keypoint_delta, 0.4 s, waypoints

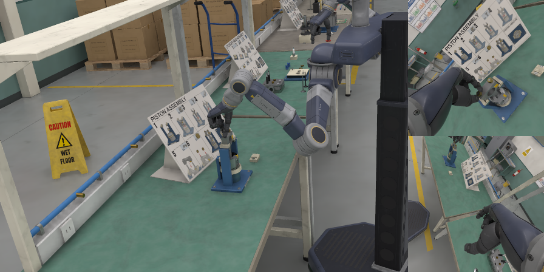R 496 521 2229, 0 100 0, -93 0 -38, 49, tips 15 3 125, 15 90 125, 6 44 74, -10 40 66, -22 39 60. L -10 657 1552, 0 100 0, 76 0 -65, 0, tips 5 -38 125, 25 -55 126, 7 -45 69, -10 -41 62, -22 -41 56. Base. Camera 874, -5 39 92, 99 13 0

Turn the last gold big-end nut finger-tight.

R500500500504500501495500498t500500500i500500500m500500500r500499499l501500499 L500501500506499495493499505t508507500i492491500m500500499r500500500l500500500 B500500500
